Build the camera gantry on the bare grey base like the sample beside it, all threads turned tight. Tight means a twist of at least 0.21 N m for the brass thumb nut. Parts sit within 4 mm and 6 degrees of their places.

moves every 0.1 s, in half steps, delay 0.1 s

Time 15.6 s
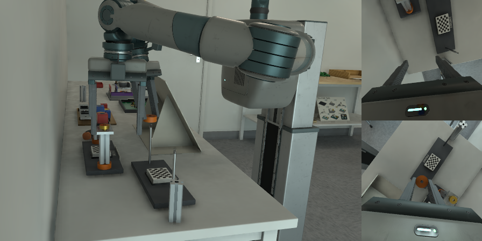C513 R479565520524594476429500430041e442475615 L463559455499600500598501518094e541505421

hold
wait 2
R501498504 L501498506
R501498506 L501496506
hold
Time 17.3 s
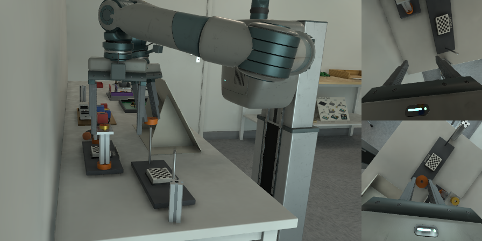C513 R479567521524594476429501429041e442476615 L463559456499600500598501518094e540505421

R502510502
hold
hold
hold
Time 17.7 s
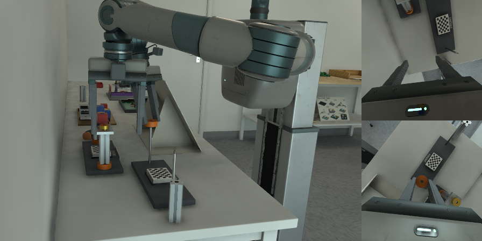C513 R479569521524594476429501429041e442477614 L463559456499600500598501518094e540505421

hold
R501520504
R500542502
R500570502e491542484
R500590502e492548476
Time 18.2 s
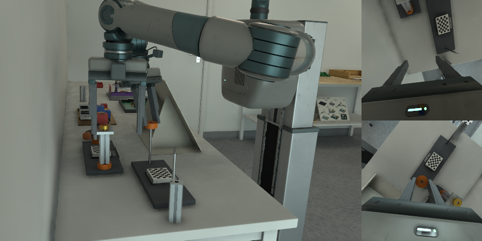C513 R479571521525594476429500429041e441478614 L464559456499600500598501518094e540505421

R499598504e492554474
R499602504e492560474
R500598502e492564478
R499590504e493562481
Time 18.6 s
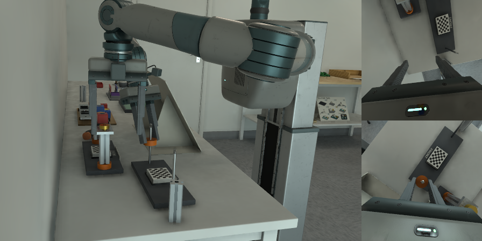C513 R479586521525594476429501429041e440486610 L463559456499600500598501518094e540505421

R499570504e494552487
R500548502
R500526502
hold
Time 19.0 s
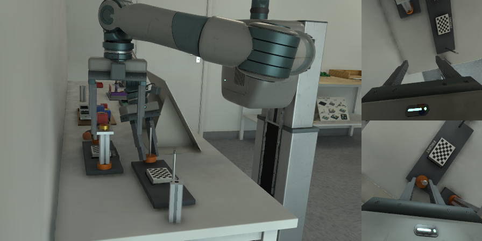C513 R479599521525594476430501429041e439494608 L463559456499600500598501518094e540504421

hold
hold
R501500504500500502515
hold
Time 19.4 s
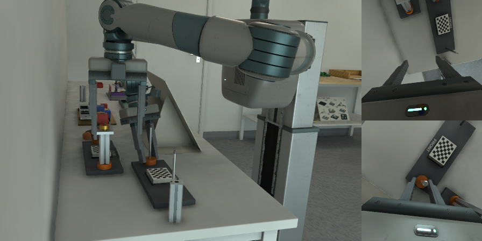C513 R479600520525594476429500429041e439495607 L464559456499600500598501518094e540504421

R502500502
hold
R502494502
R502476502
R502454502
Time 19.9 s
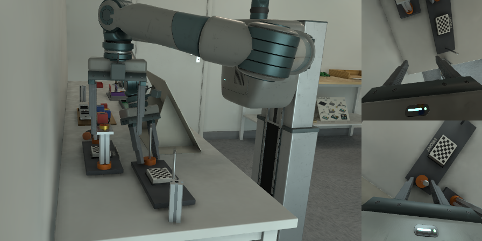C513 R479600521524594476429500429056e439495607 L463559456499600500598501518094e540504421

R502424502
R501402506
R496398522500502500500
R486406544502504500500e504438558
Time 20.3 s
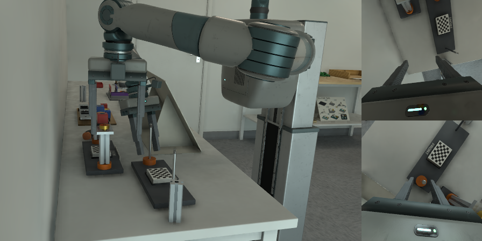C513 R479591521524594476429500429056e440489609 L463559456499600500598501518094e540504421

R475422575506512501500
R464434603510518504500
R457444620511524506500
R453450630513526506500e515442612
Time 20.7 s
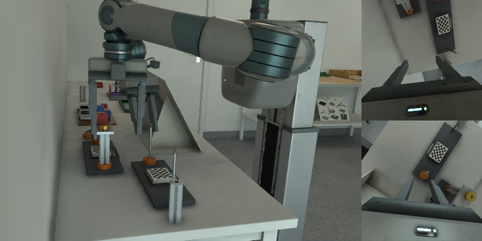C513 R476578530522595477426501433056e440479621 L463559456499600500598501518094e540505421

R450456633515528507500
R450458635517530507500
R450460637517530509500
R452460636517530509500e533462611
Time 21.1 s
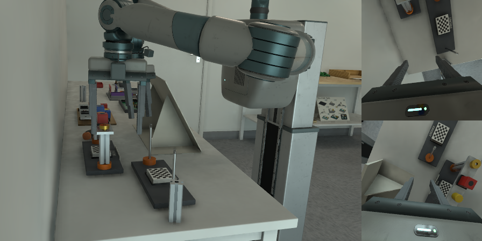C513 R468570550515597481417502445056e443469639 L463559456499600500598501518094e540505421

R452460638517530509500e540462610
R452460638517530507500e544468607
R450460637517530507500e546474608
R450460637517530507500e544498611
